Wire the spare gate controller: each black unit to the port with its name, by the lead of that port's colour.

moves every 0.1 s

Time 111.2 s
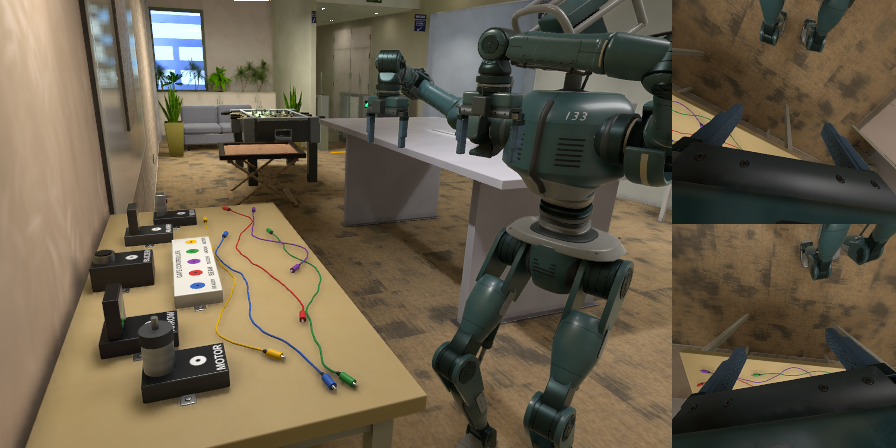C519 R538549573500600501563501423110e567511640 L581543485501600500564499423110e634497434

hold
B502499499
B507495495
B515489490
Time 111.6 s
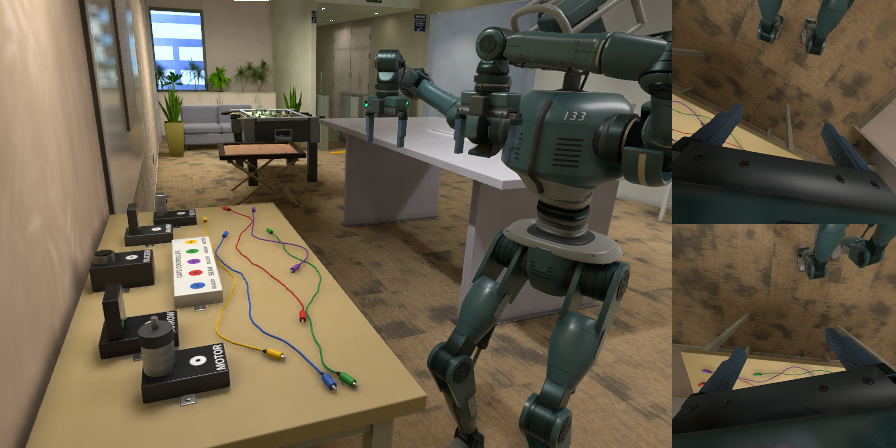C519 R536549574499600501563501422110e567511640 L579543486500600500563499422110e632497434

B523483485
B529478481
B535474477
B540470473
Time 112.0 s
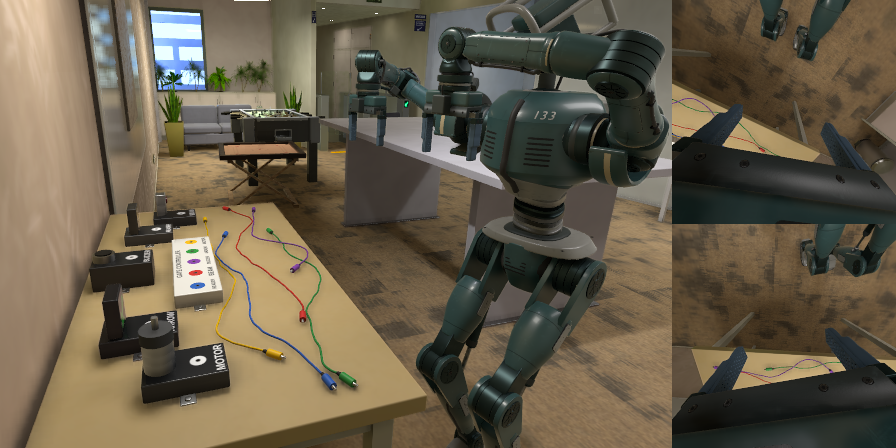C519 R522549580499600501558501418110e558511644 L559543489501600500558499419110e612497435

B545467470
B548464468
B550462466
B551461465
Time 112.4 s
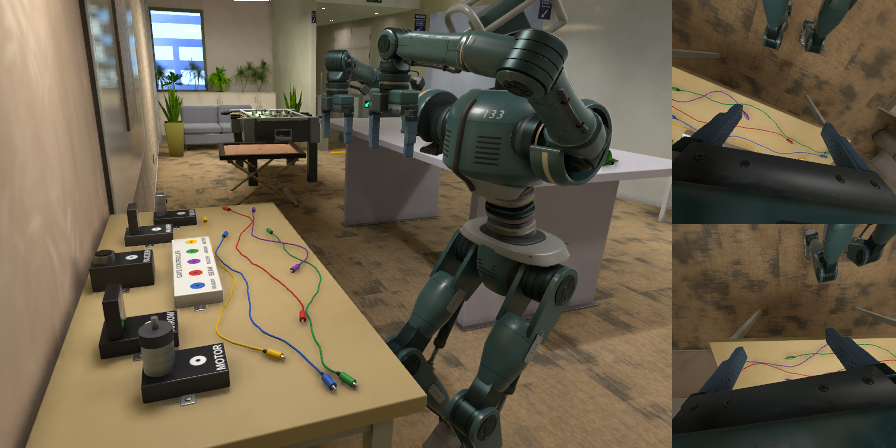C519 R501549592500600501550501413110e543511652 L529543498501600500550499414110e578497438

B552460465
B551461466
B549463467
B546466469
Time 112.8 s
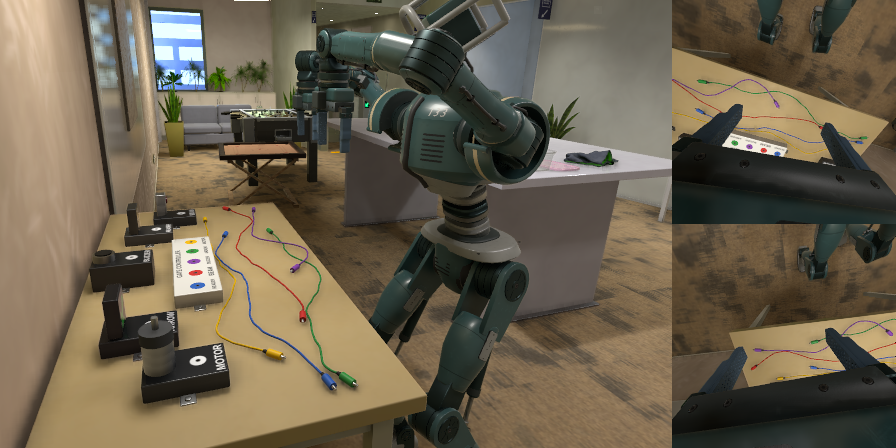C519 R479549606500600501541501409110e528511662 L498543510501600499541499409110e540497446

B542468472
B536472475
B531477479
B525482483
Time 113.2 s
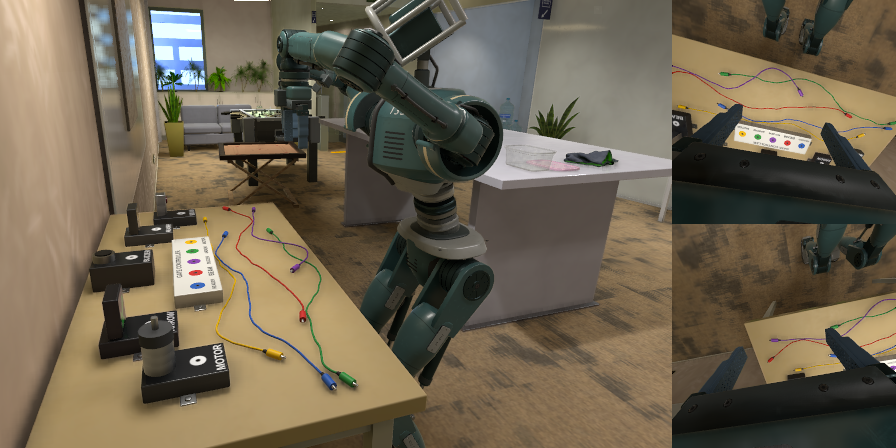C519 R466550618500600501534501406110e517511670 L477543520501600499535499406110e513497454

B518487488
B511492493
hold
hold
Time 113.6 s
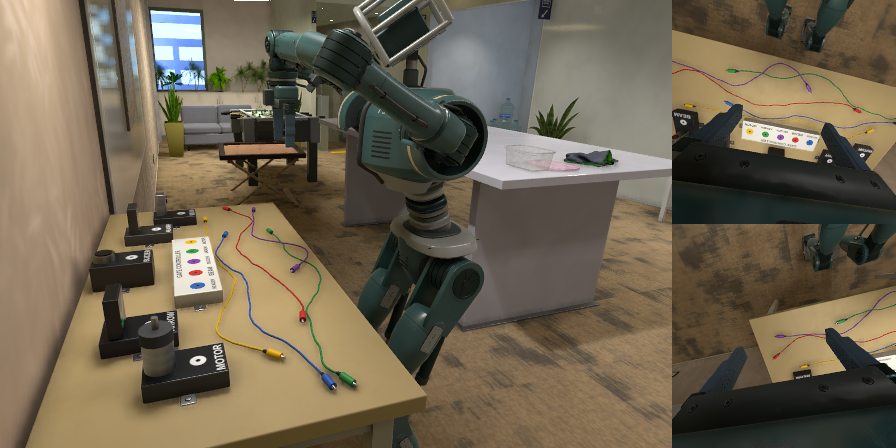C519 R462550621500600501532501405110e514511673 L472543523501600499533499406110e505497457

hold
hold
hold
hold
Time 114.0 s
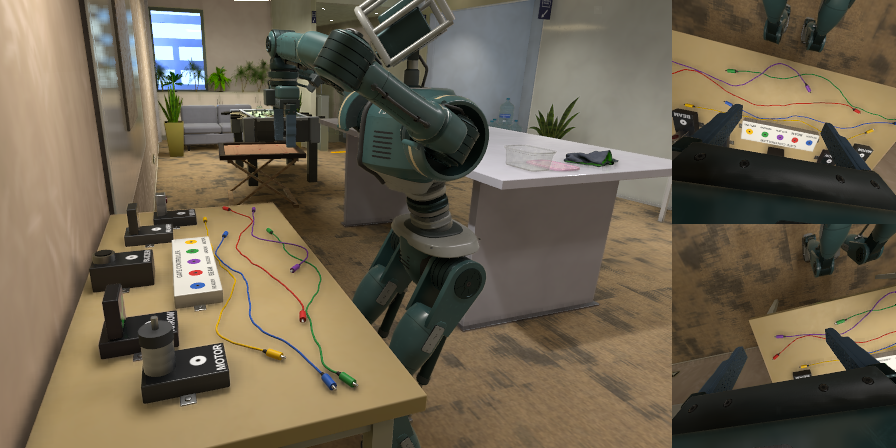C519 R463549620500600501532501405110e514511673 L473543523501600499533499406110e505497456

Re494510502
Re490518504
R499500500500500500460e488519503 L500500500500500500460
R498502501500501500460 L500500494500500500460
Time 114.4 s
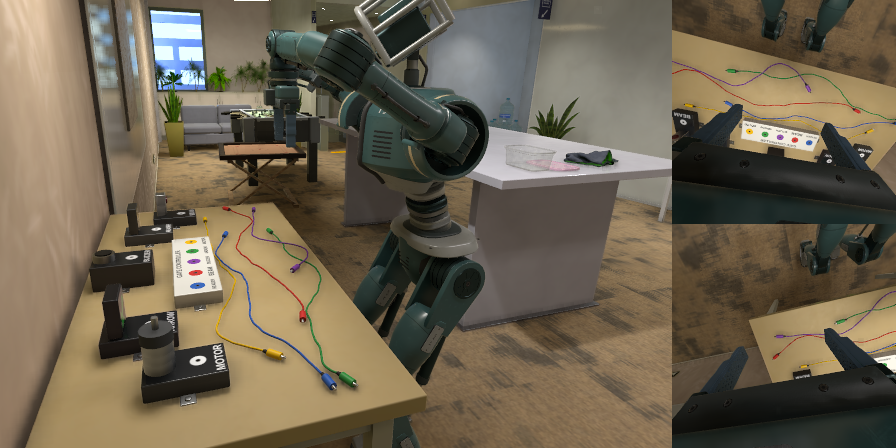C519 R462549620500600501532501405108e511516674 L472543523501600499533499406110e505497456

R496505502500503501460 L501501486500499500460
R491509503500505502460e505495500 L501503473498496500460
R487513503500507503460 L501506462496493500460
R482518503501510503460 L501508458495488501460
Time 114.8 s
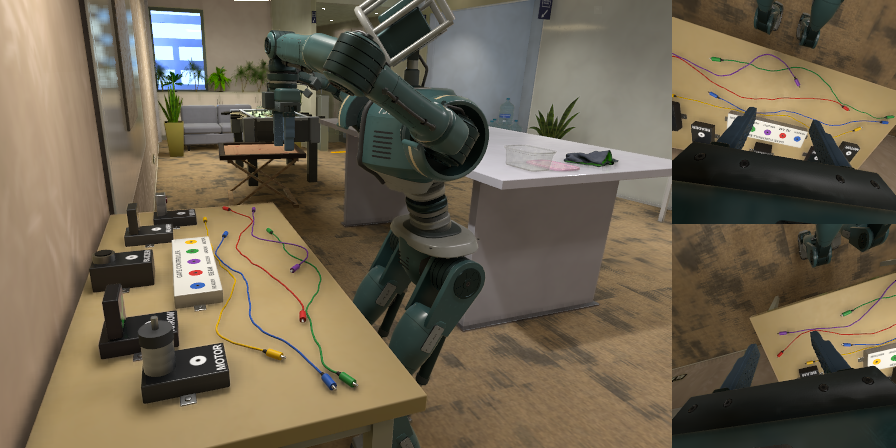C519 R459553622497600501526501403072e511516674 L473544512501600497538497408074e509499449

R479522501501512504460 L502510459493485501460
R475525498500513504464 L501510464492483501462
R474525494500513504500 L501509468492482501500e511497491
R473525490501513503500 L501510470492482501500e510496493
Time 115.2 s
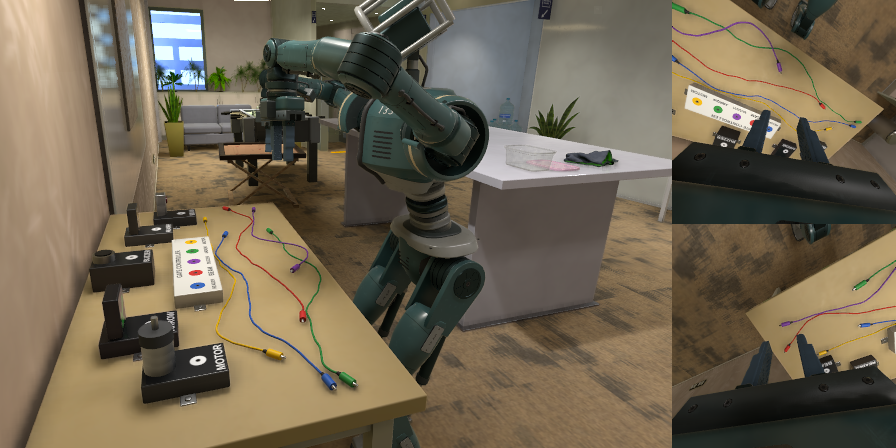C519 R448564620492600503505503400031e504521673 L474549495501599485562488422034e515499442

R472524487501514503500e454568489 L501510471492482501500
R472524485501515503500e456570480 L501511471492483500500
R473523481502514503500e462551476 L501511471492483500500
R476522479504513503500e468529477 L501512471492483501500
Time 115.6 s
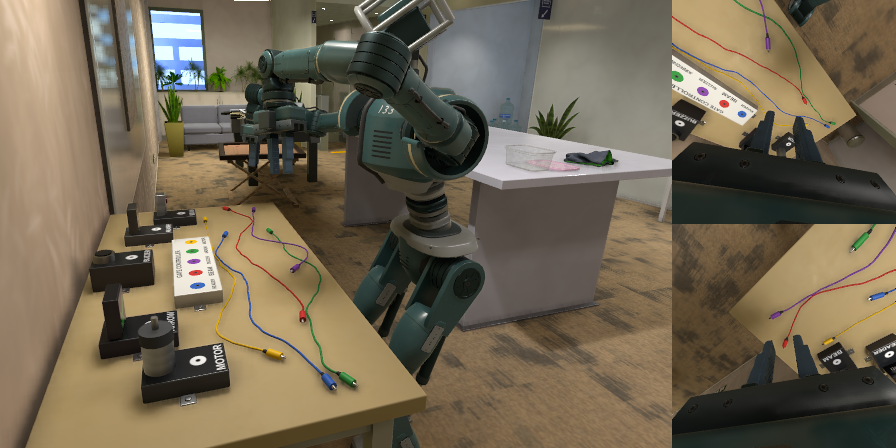C519 R436575613490599507483505402027e487547666 L475553483506597475579480443027e518499439

R477521479504513503500e471521476 L501512472492482501500
R477520480504514503500e473522474 L501512472491482501500
R479520480504513503500e475519474 L500512473492483501500e504499497
R481518480505513503500e478512476 L500513472492483501500e505494500
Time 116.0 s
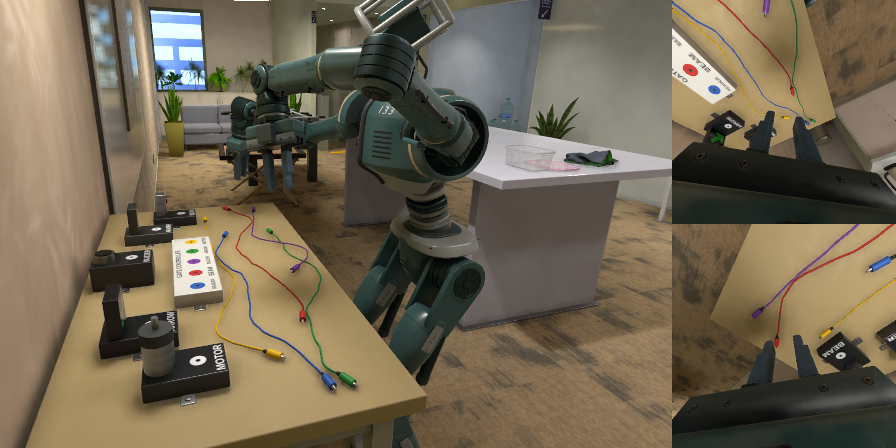C519 R427584605488598516464511407027e475556655 L475559471513593465591475468027e520500437

R483517481505513504500e480506478 L501513472492483501500e504495500
R484517483506512504500e482504479 L501514473492483501500
R485516485506512504500e484502480 L501514473492483501500
R485515487506512504500e485501480 L501514473492482501500
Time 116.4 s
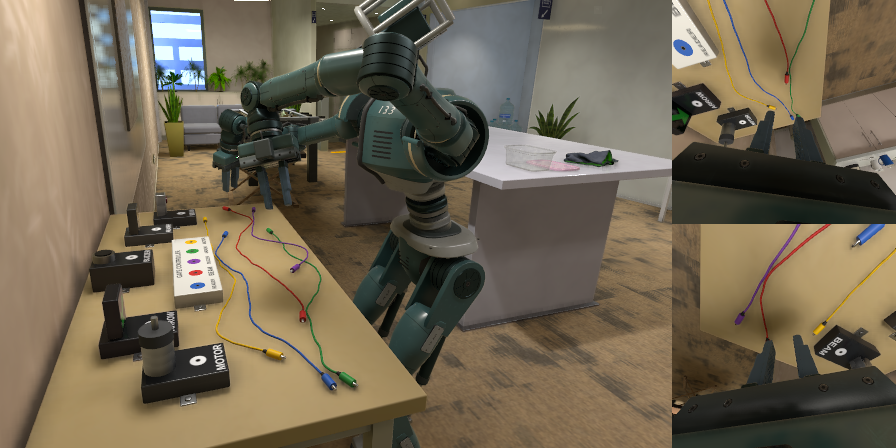C519 R420591598487595527447516417027e467558645 L476565459522589459597474495027e521500436

R486514488506512505500e486500481 L501515473492482501500
R487514490506511505500e488501482 L501516473492483501500
R488513491506511505500e489501482 L501515473492483501500
R489512493506511506500e490501483 L501515474492483501500
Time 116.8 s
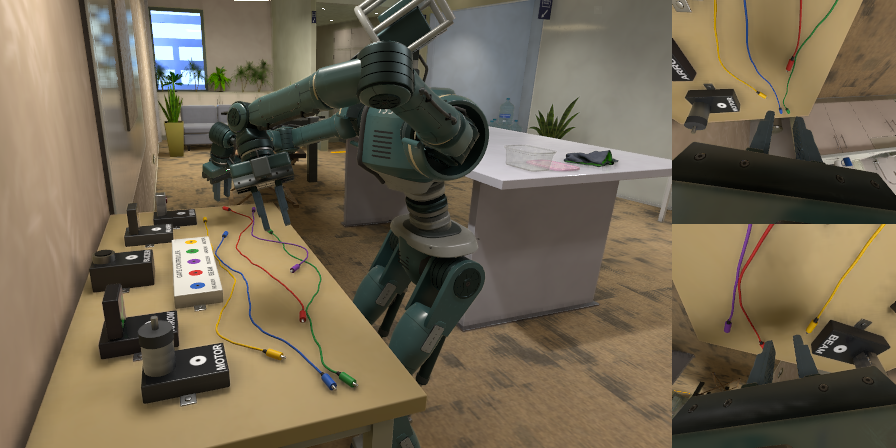C519 R415597593485591538432519429027e462558637 L477571448532584456594477524027e520503435

R489511494506511507500e490499483 L501516474492483501500
R489510495506511507500e491500483 L501516474492483501500
R489509496506511507500e492500484 L501517474492482502500e496515496
R489508497506510507500e492498485 L501518475492482502500e495517496
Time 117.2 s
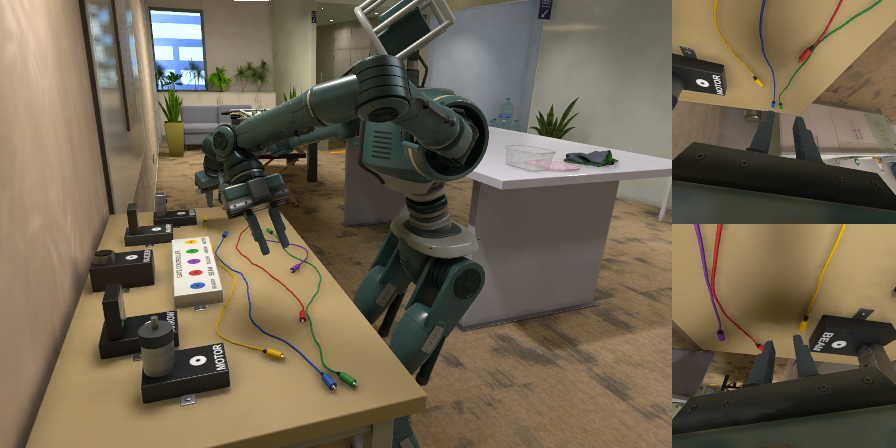C519 R410601591483586549420517443027e458558630 L477578437542579456585482550027e519508434

R489507498506510508500e493495486 L501518475492483501500e494516498
R490506499505510508500e493493487 L501518475492483501500
R490506501505510508500e493493487 L501518476492483501500
R490505501505509508500e493492488 L501520475492483501500
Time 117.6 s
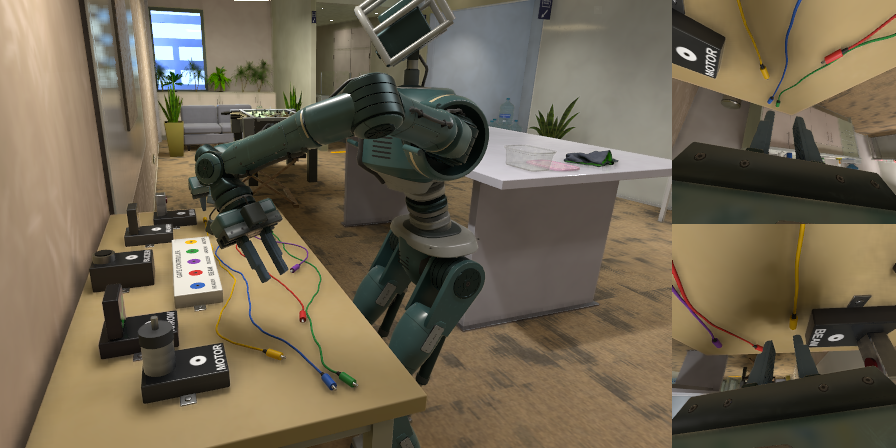C519 R406604591482579558410511457027e455555624 L478586426553574459569490571027e516514433

R491504501505508508500e494492489 L501523474492483501500
R492502501504507507500e495493490 L501526473493485501500
R493501501503506506500e496495491 L500527474494488501500
R494501502503505505500e497496493 L500526479496492501500
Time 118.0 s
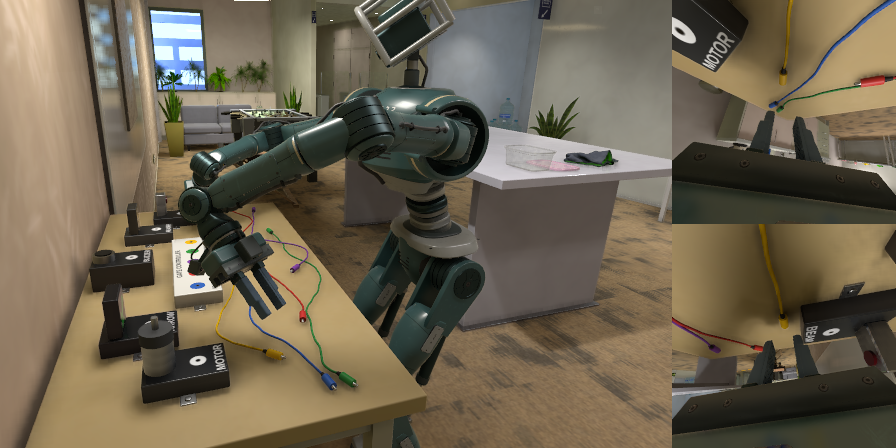C519 R403604591480574565406504467027e453553619 L478597415560571464553498585027e512523434

R495500502503504505500e497496493 L500523485497496501500
R497500501502503504500e498496495 L500518491
R497500501501502503500 L500513496e499512499
L500508499500500500500
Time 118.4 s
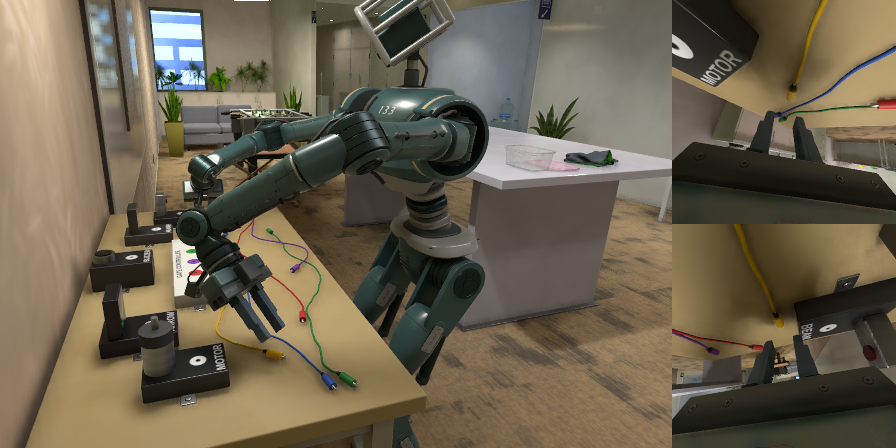C519 R401605592479571568404500471027e452551617 L479604412561571464551500586027e511529434

R500500500500501500500e499497499
hold
R500500500
hold
hold
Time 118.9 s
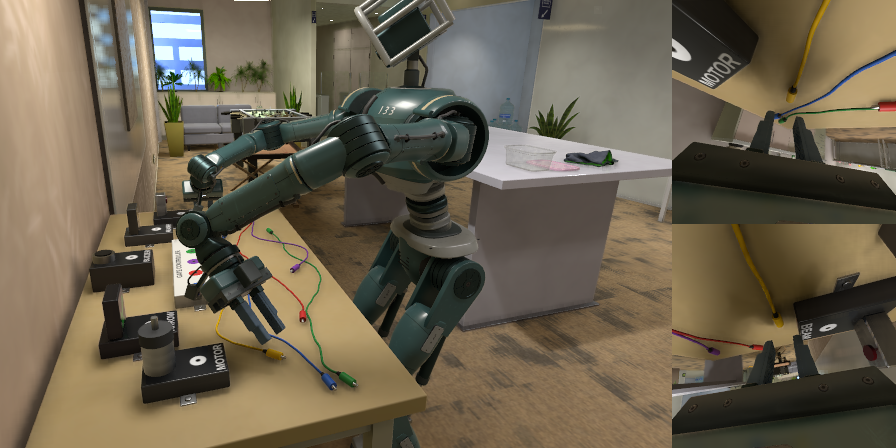C519 R401604592480571568404500471027e452551617 L479605412561571464551500586027e511530434

R501506502500499500494 L500505502500498500500
R502512503e501501502 L500511503500497500500
R502517503e500499500 L500516503500495500500
R501518502 L500517502500495500500
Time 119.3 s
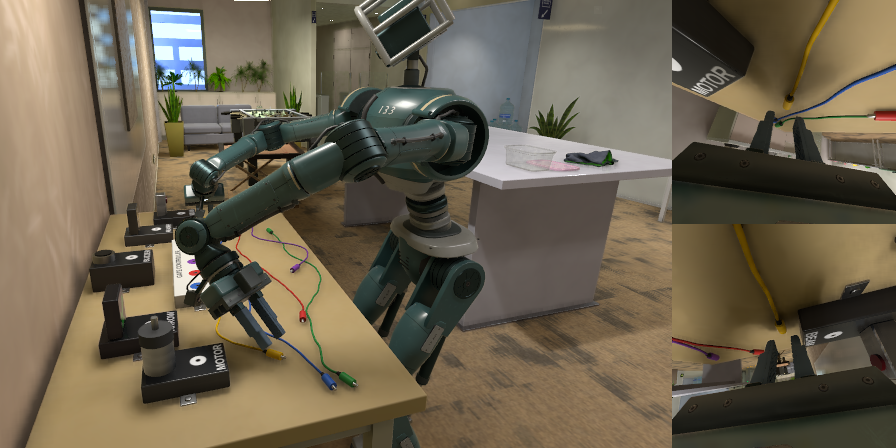C519 R402609593479571568404500470021e452551617 L479608413563571467547500588027e509533436

R501516501 L501516501500496500500
R500513501 L500513501
R500509500 L500509500
R500506500 L500505500
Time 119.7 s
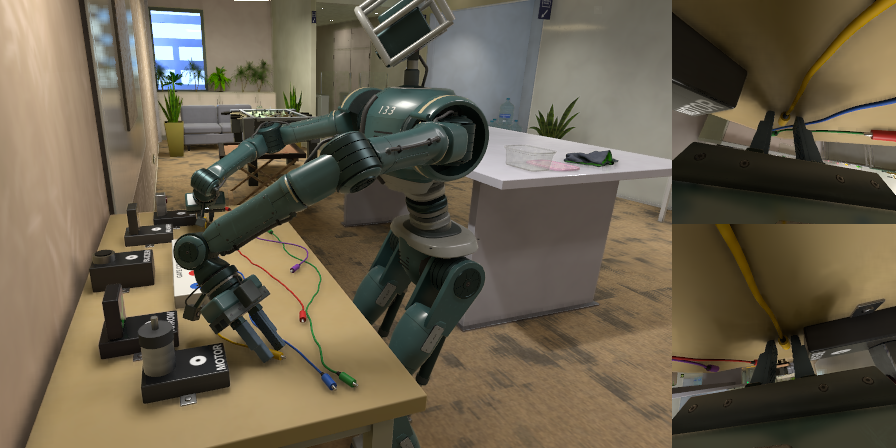C519 R402614593479570568404500471021e452553616 L479614413564570469544500590027e508537437

hold
L500504500
hold
R500505499
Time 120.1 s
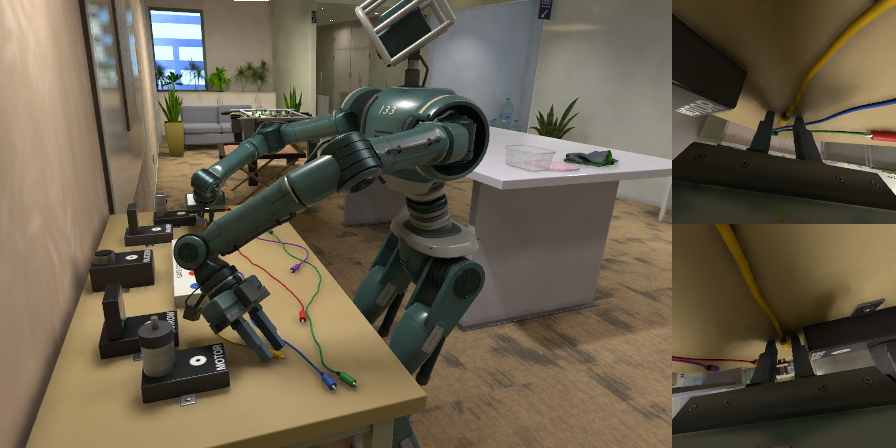C519 R402614593479570568404500471021e452553616 L479614413564570469544500590027e508538437

R500505499499500500480 L500503499501500500473
R500503499 L500502499
R500502499 L500501499
hold
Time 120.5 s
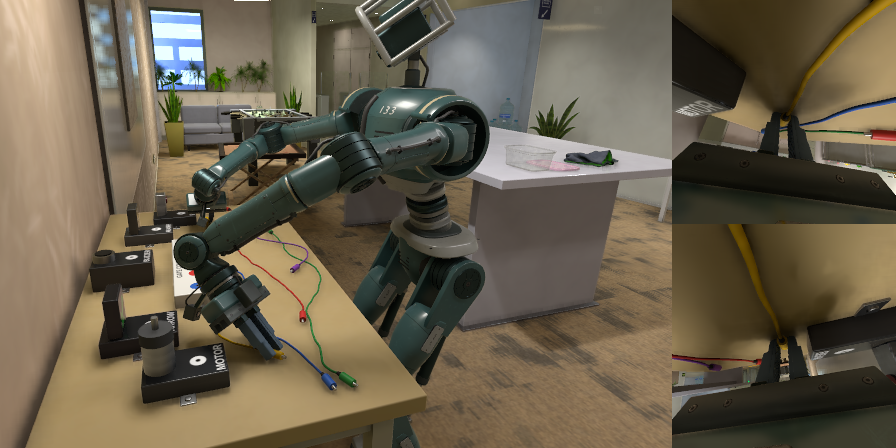C519 R403614594480570568404501471012e452553616 L479614414564571469544499590012e508538437

hold
hold
hold
hold
R498495497 L499494499
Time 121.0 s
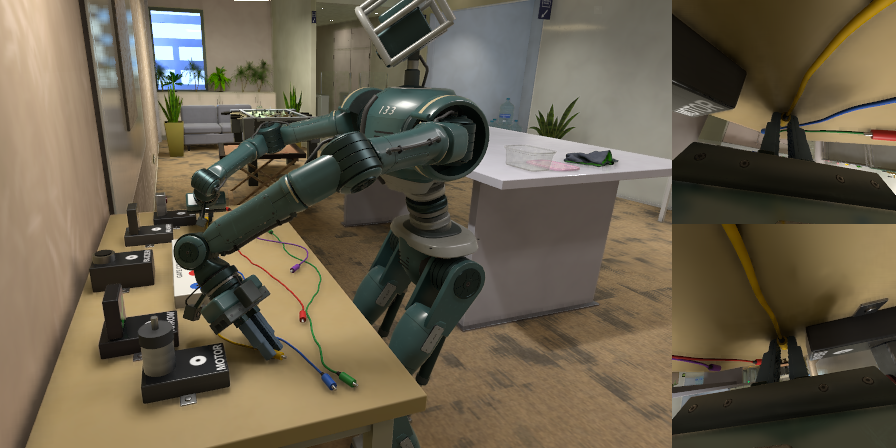C519 R402614593480570568404500471012e452553616 L479614413564571469544499590011e508537437

R499486495 L498488498500500501500
R501475493495502501500 L497484498501499506500
R503470490489504501500e498479509 L497484498502497511500
R504473488485506501500e500478513 L498487498503496514500
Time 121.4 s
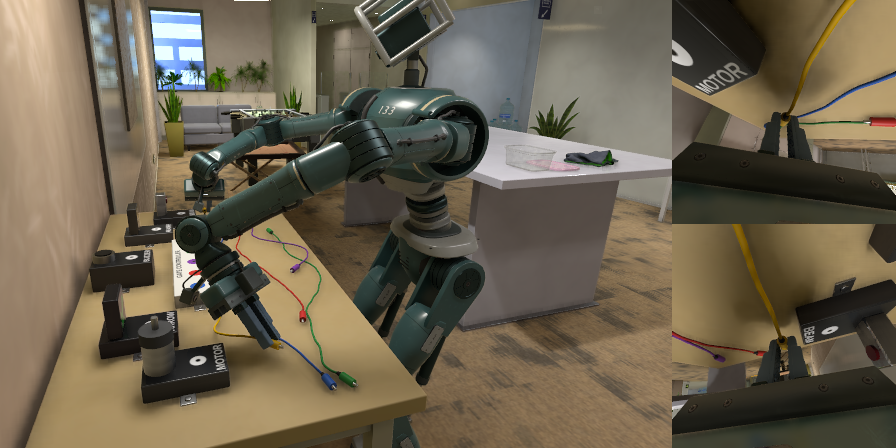C519 R403604590480577561403495474012e451548619 L478607412556578472541503591011e512532433

R505480486483507502500 L498490498504496516500
R505486485482508502500 L497491498504495518500e532492477
R506490484481508502500 L497491498504495518500e534496478
R506493482481507502500 L498492497504495518500
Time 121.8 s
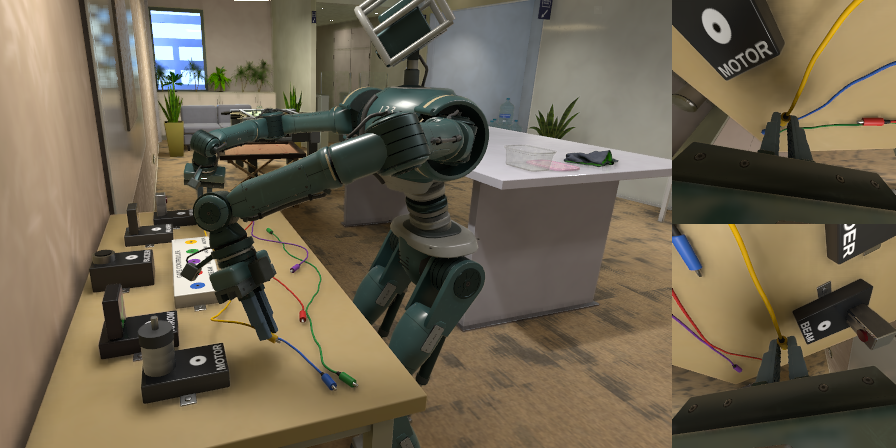C519 R405598583483590540402487488012e453544624 L477604411536591479534508594011e525527424

R506495481482507502500 L497492497504495518500
R506496481482507502500 L497491497504495518500
R507497481481508502500 L497492497504496518500
R507497480481508502500 L496492497504496518500
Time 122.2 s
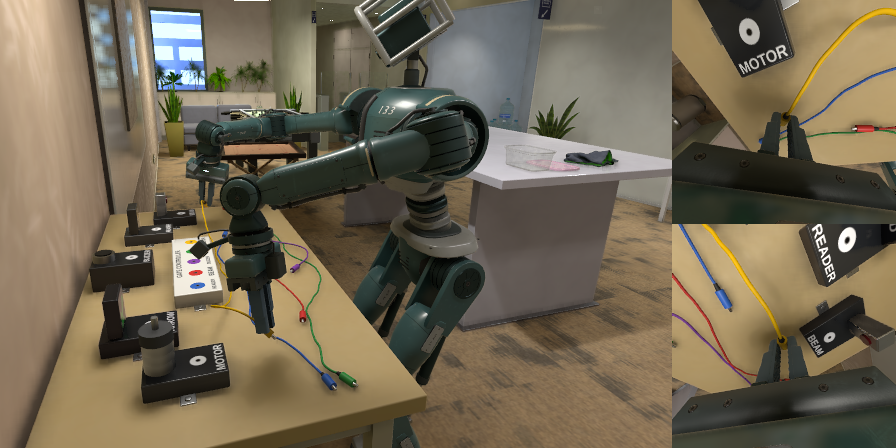C519 R408596575484597516401483503012e455545630 L476600410512598486525511596011e539526418

R507498480482507502500 L496493497504495518500
R506498480482507502500 L496493496504495518500
R507498481481507502500e509512513 L496494495504496517500
R506497481481507502500e510511514 L495495495504496518500
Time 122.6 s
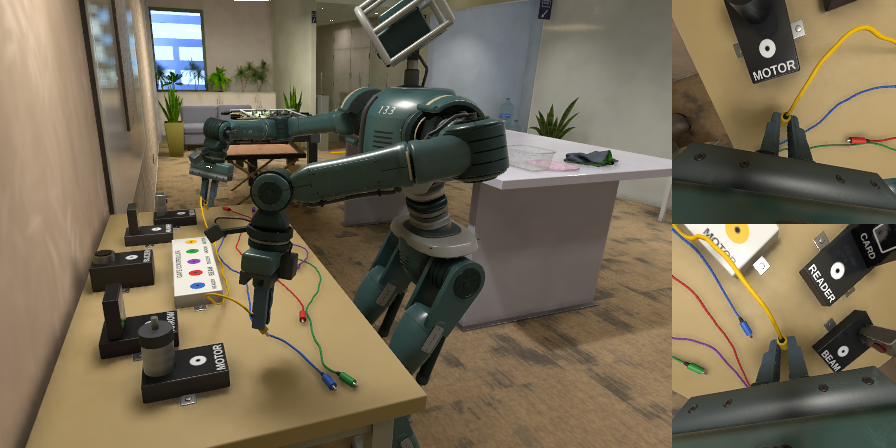C519 R411595567481598491403483518012e458548635 L474598408487599491515511598011e553527415

R507498481481507502500 L495496495504495518500
R507498480481507502500 L495496494504495518500
R507498480481508502500 L494496494504495518500
R506498480482507502500 L494497495504496517500
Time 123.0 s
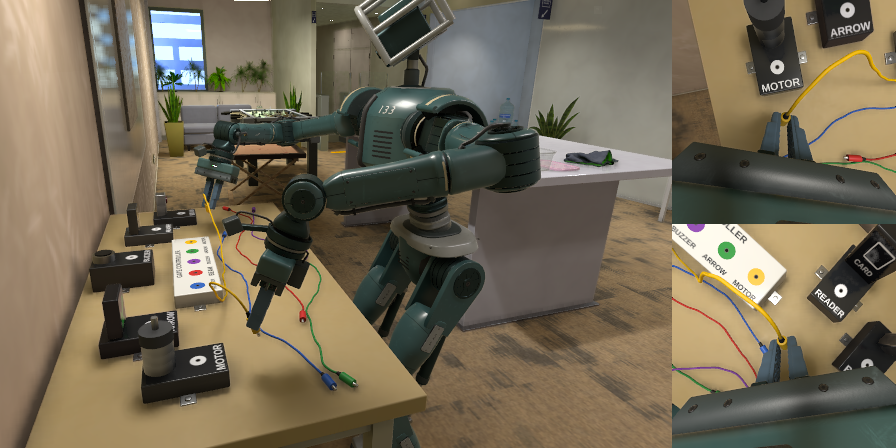C519 R413594558476591468407487533012e462552641 L471596406462592494505508600011e564530414

R506498481482507502500 L494497495504496518500
R506498481481507502500 L493498495504496518500
R506498480481507502500 L493499495504495517500
R506500479483507502500 L493500495503496515500
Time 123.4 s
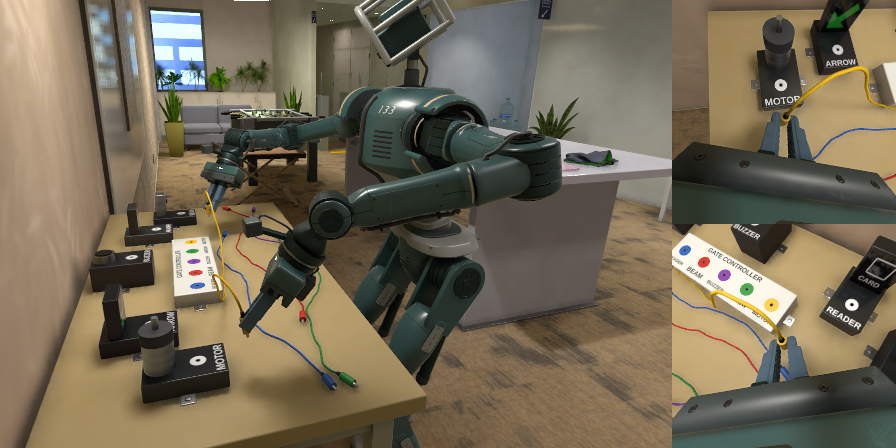C519 R416594550468579448411494545012e466556645 L468595404440580496497503600012e573533415

R504502479486506502500 L493501495502497513500
R502504478489504501500 L492502495502497510500
R501506477492503500500 L490503495502498508500
R499507482 L490504496
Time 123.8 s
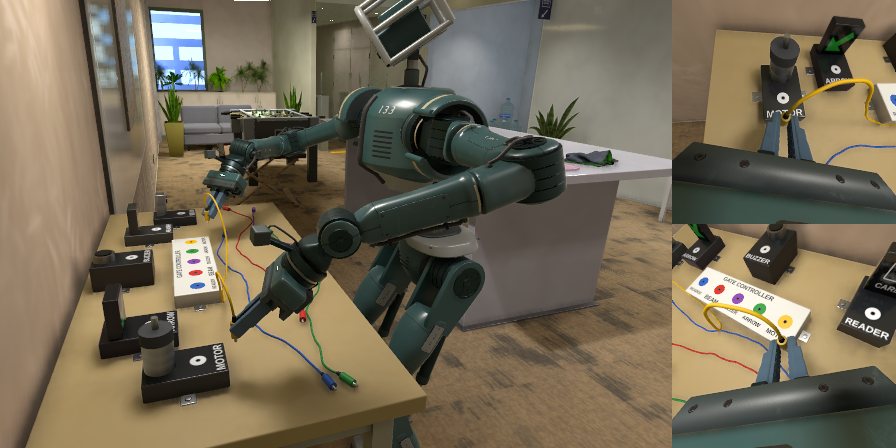C519 R417596541464570439414500551012e467561643 L465596402430571495493500600012e574535415

R499506488 L492504497
L496502498
R500501499500500501500
L500500500
